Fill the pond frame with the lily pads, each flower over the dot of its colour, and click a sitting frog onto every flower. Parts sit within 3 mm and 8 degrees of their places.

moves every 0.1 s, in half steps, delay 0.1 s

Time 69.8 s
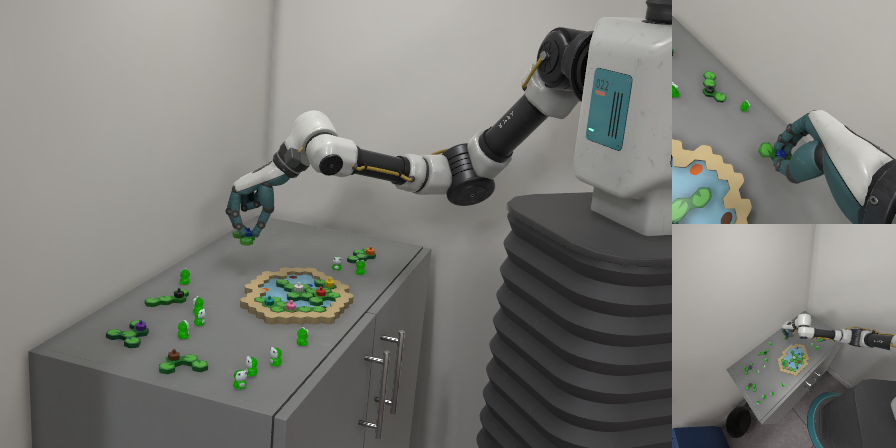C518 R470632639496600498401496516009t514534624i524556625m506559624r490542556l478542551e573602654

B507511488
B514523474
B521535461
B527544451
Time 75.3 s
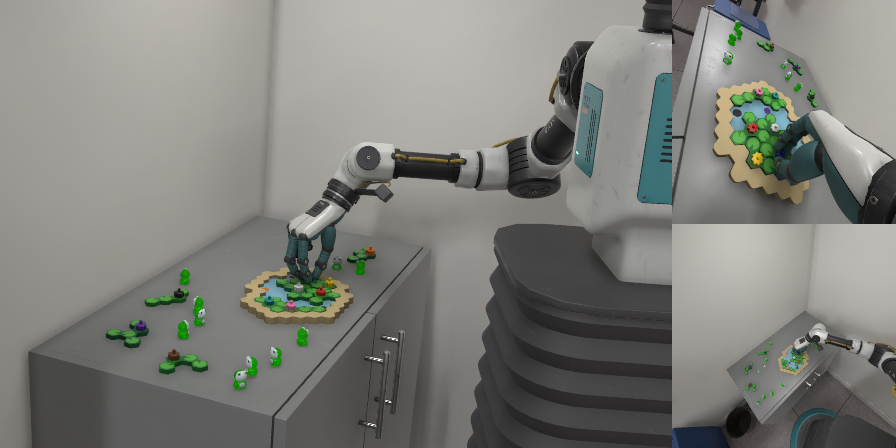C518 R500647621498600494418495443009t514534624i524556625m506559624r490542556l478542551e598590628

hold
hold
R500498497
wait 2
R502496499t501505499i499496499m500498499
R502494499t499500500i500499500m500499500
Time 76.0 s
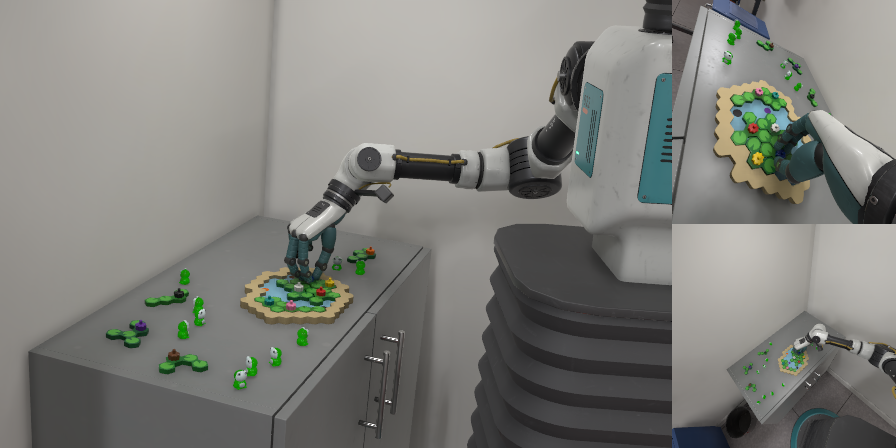C518 R500647621498600494418495444009t514534624i524556625m506559624r490542556l478542551e598590628

R500490497t500498500i500502500m500502500
R499486498t500496500i500504500m500504500
R499480498t501490500i500515500m500511500r500499502l500499501
R502476496t501489500i500516499m500512500r500497503l501497503
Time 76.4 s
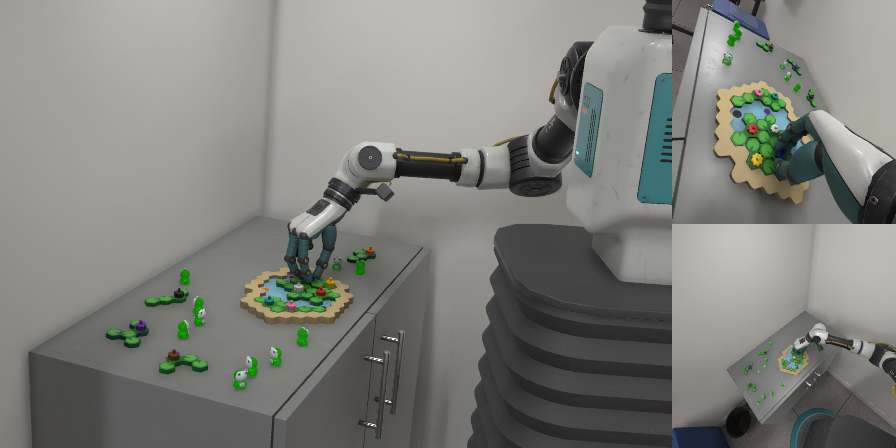C518 R500645621498600494418495444013t514532624i524558625m506561625r490542556l478542551e598589629

R505476482503498500500t501493501i500511500m500508501r500499506l500498505
R511476467506494498500t501497500r500499504l500499503
R518484445509490498500r500500503l500500502
R523490432509490498500i500499500r500500502l500501503
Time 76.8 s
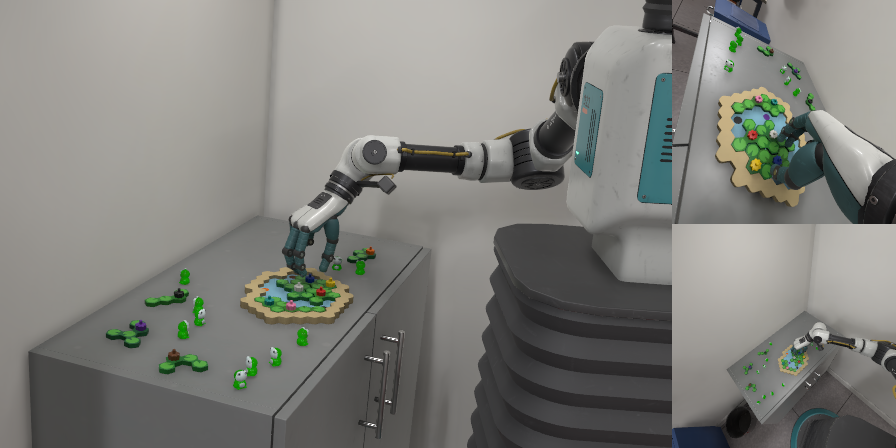C518 R501641619499600496419497442036t515522624i524572625m506572625r490540561l478539555e599586630

R521496439506492498500r500500502
R513496457502494499500r500500502
R507498478500496500500r500500502l501500501
Rr500500502
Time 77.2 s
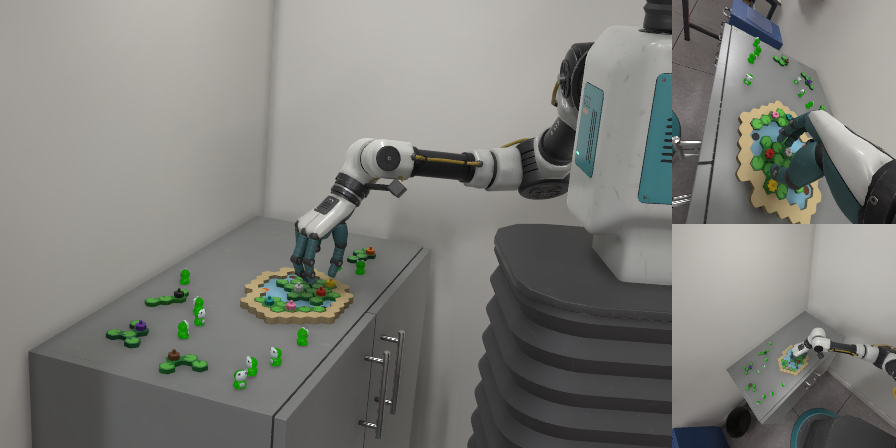C518 R505640608500600500422500437035t515522624i524572625m506572626r490540564l478540558e602590628

Rl500499501
Rl500499501
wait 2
R499508498t500504501i500495500m501494500
R499518498
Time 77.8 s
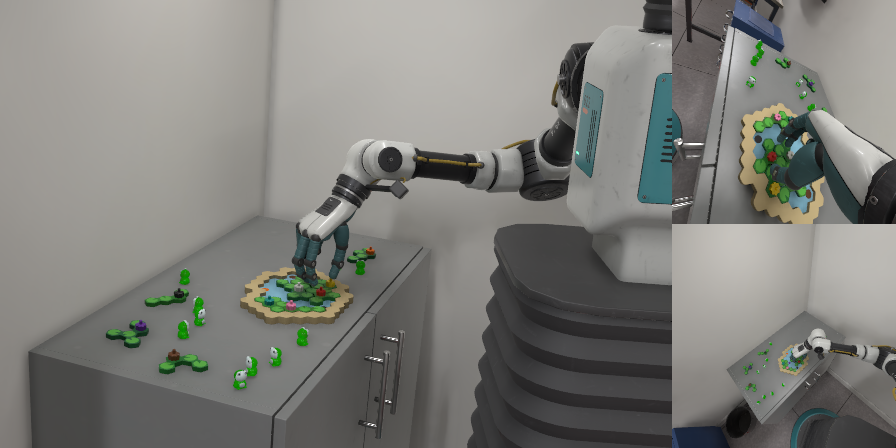C518 R505640607500600500423500437035t515522624i524572625m506572626r490540566l479539559e602590627

R499524498t500504500i500495500m500494500
R499524498t500506500i500495500m500494500
R500516497t500506500i500495500m500494500
R500508497i500495500m500494500
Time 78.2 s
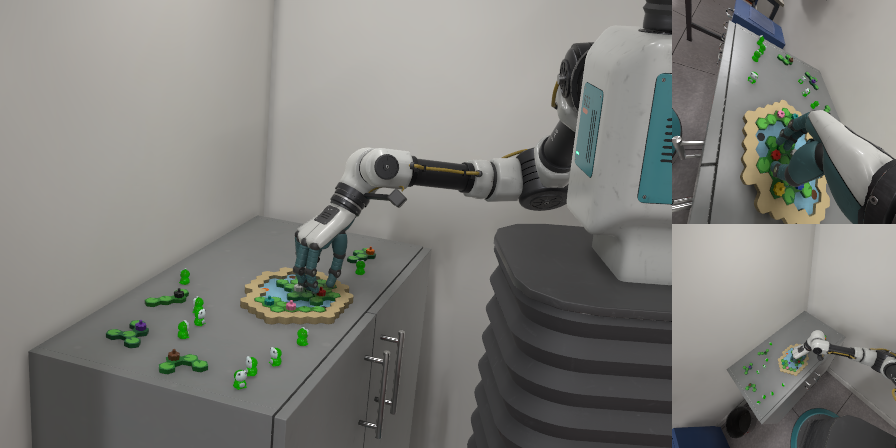C518 R505645607500600500423500437024t515527625i524566625m506565626r490540566l479539559e602594624

R500502500t500505500i500494500m500494500
R500500500t500506500i500494500m500494500
R500502500i500494500m500494500
R500504497t499503499i499498499m500498499
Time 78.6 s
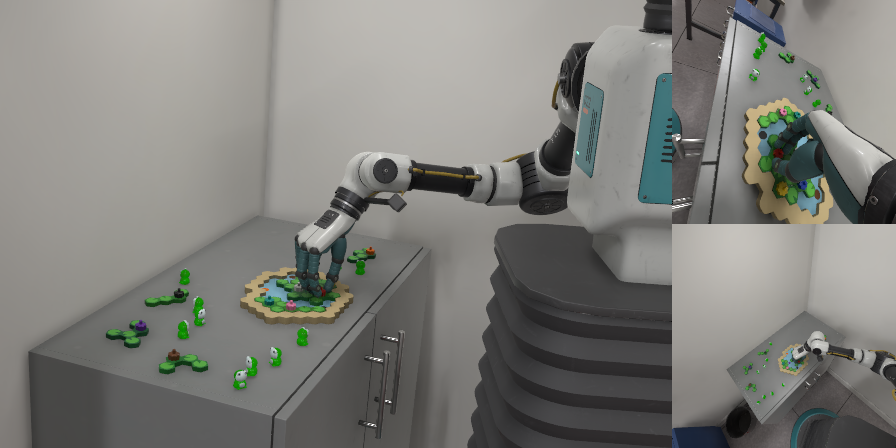C518 R505646607500600500423500437012t516532625i524560626m507558626r490540566l479539559e602595623

Rt500507497i499496498m500497497l500500499
Rt500512496i498495498m499496497r500500497l501500497
R500502500t501514496i499494498m499494497
R499500498r500500497
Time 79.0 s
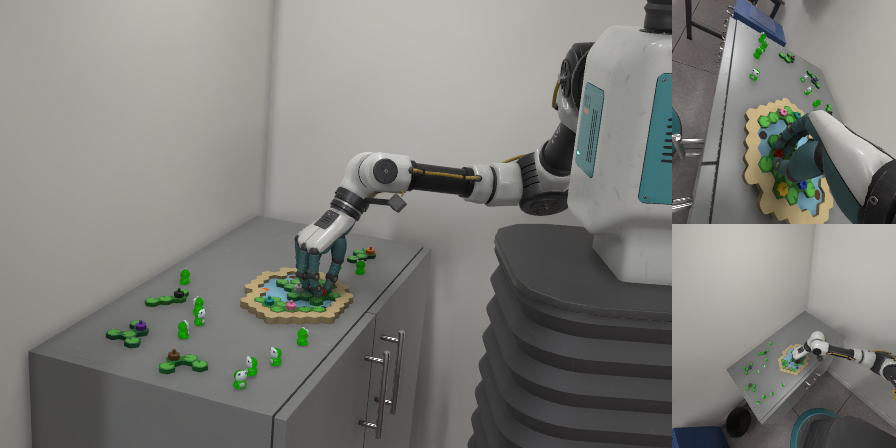C518 R505647607500600500423500437010t515533624i524559626m507557625r490540565l479539558e602596623

R500498500500504500500r500500497l501501497
R498498501500506500500m500495498
hold
Ri498493498r500500497l500500498
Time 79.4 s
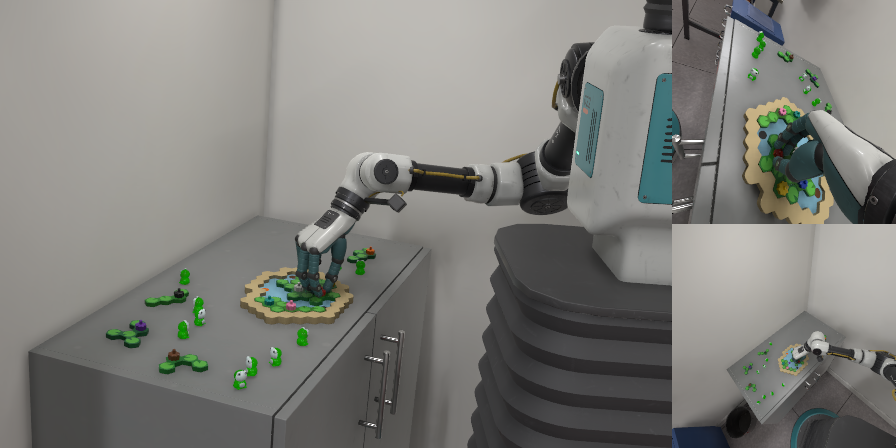C518 R505647607500600500421500438009t515534624i524559626m506556625r491540561l479540555e602595623

hold
hold
Rr499501498l500501498
hold
hold
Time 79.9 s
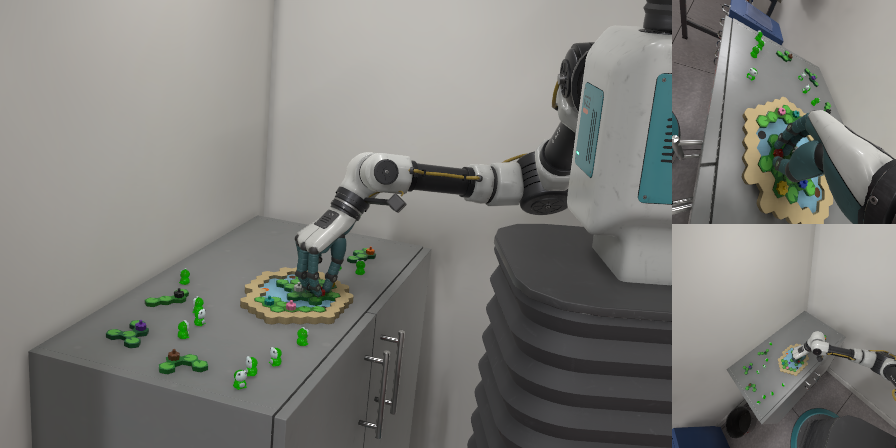C518 R505646607500600500421500439009t515534624i524559626m506556625r490540557l479540552e602595623

R500498497t501506498i499496499m500497499
R500496497t500499500i500499500m500499500r501499501l500499501
R500492497502500499500t500498500i500502500m500502500
R499486498t500496500i500504500m500504500
R496480498501502502500t500491500i500511500m500513500r500500502l500500502
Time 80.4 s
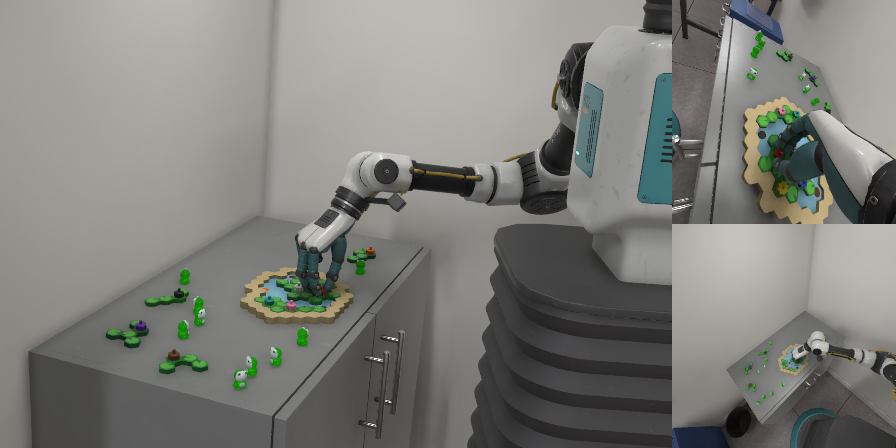C518 R505646607500600500421500439013t515531625i524560626m506558626r491539558l479540552e602595623

R489474496501504502500t500489500i500513500m500515500r499500503
R467476492500514500500t500493500i500509500m500511500r499499503l500499505
R438480487500524500500m500504500r499501505
R406488484500536500500r500501504l500500502
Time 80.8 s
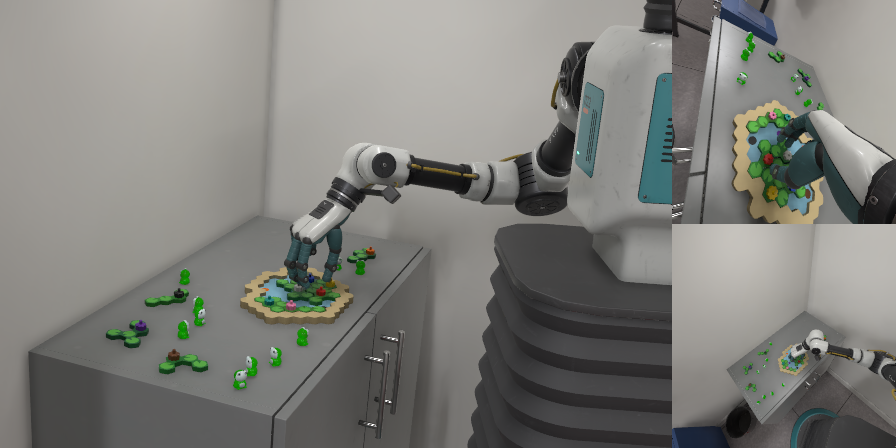C518 R501642607500600500417500444036t515522625i524572626m506572625r490539561l478539556e600596623

R385494481500546500500i500499500r500501503l501500502
R374498477500550500500r500500502
R371498477503552500500r500500502
R372496479503550500500l500500502
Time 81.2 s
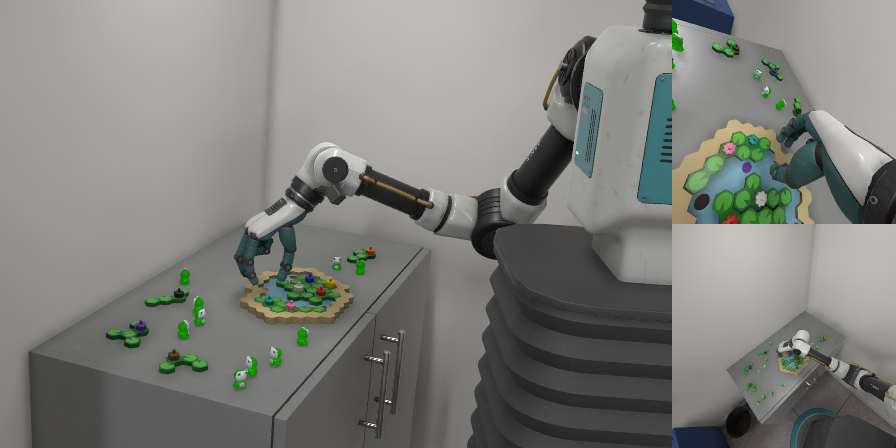C518 R478641603500600499404500472035t515522625i524572626m506572625r490540565l479539558e580609601

R375496479501550502500l500500501
R382498481501548502500
R391498481503544500500
R419500486504534502500
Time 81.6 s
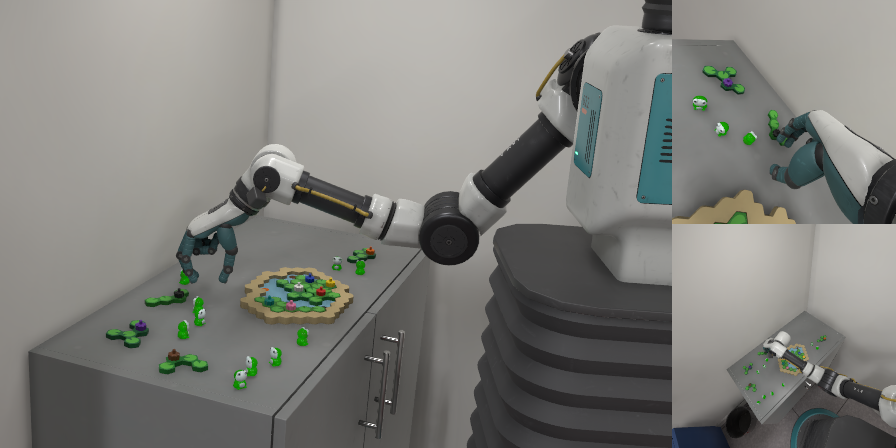C518 R453641599501600499400501505035t515522625i524571626m506572625r490540566l479539559e555606581

R445504489503522503500
R478506496
R494500500501504502500
hold
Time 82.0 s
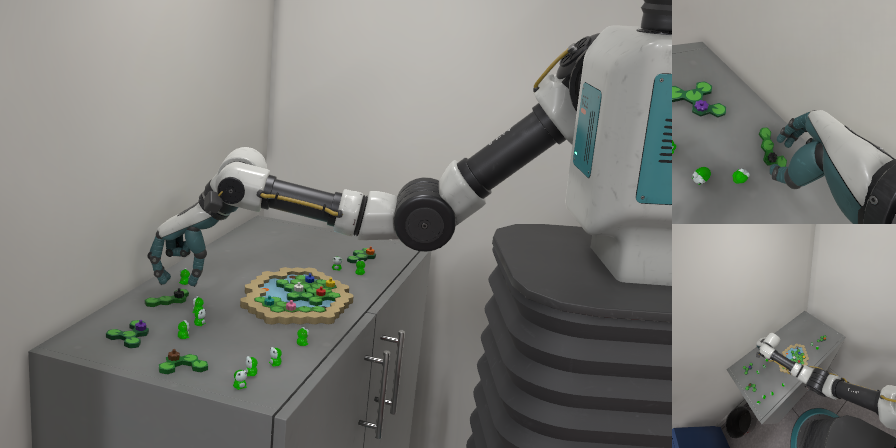C518 R443642598500600500402500518035t515522625i524571626m506572625r490540566l479539559e544599574

hold
hold
hold
hold
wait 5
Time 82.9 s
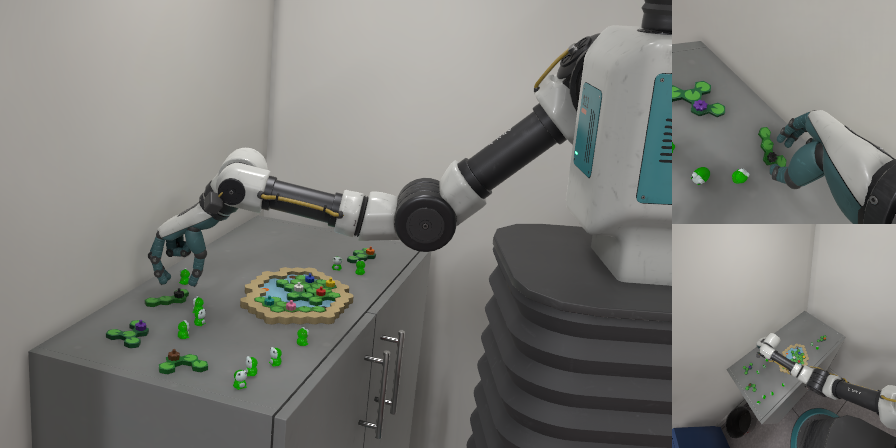C518 R443643598500600500402500519035t515522625i524571626m506572625r490540566l479539559e544599573

hold
R504506499t500506500i500493500m500495500
R504514499
R504522499t500506500i500492500m500494500
R502518499t500505500i500492499m500494500
R503514497t500505500i500492500m500494500
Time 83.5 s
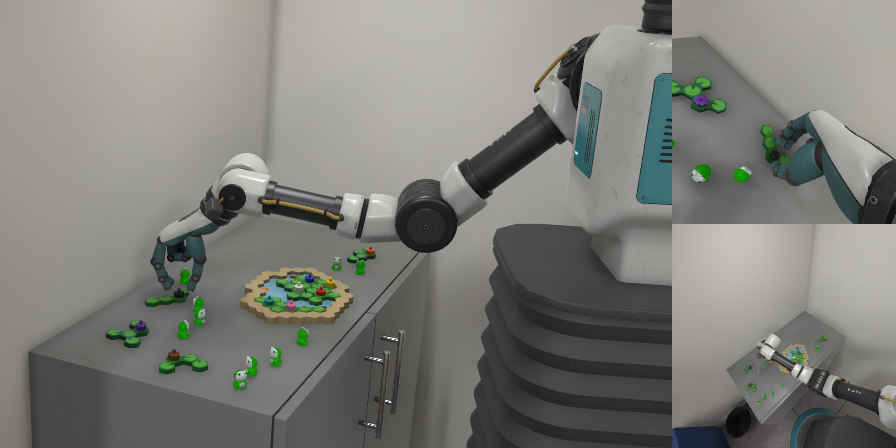C518 R444645598500600500402500519024t515527625i524565626m506567626r490540566l479539559e545599573

R502506496t500505500i500493500m500494500
R500500497t500505500i500494500m500494500
R502498499t500500499i500498499m500494500
R502500499m500494500
